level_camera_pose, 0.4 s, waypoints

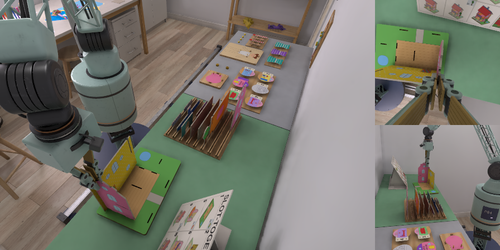R -258 569 302, 0 100 1, -38 1 -93, 3. Base. Camera 790, 1 73 68, 100 -2 0
R436642325500600501462501407003 B500500500

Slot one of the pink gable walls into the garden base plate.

R435643326500600500462500407000
